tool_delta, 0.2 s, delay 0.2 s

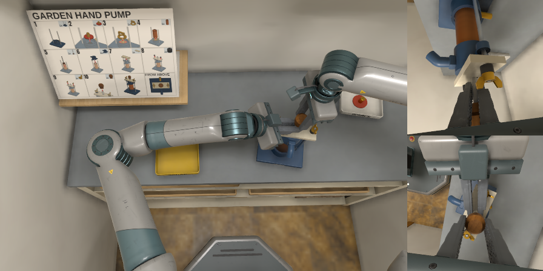R 288 830 361, 0 100 0, -9 0 100, 36. L 287 884 362, 81 54 21, -25 0 97, 11. Base. Camera 1916, 0 94 35, 100 0 0

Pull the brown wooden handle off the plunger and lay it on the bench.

R500500477499501500488 L500499500500500500489 B500500500
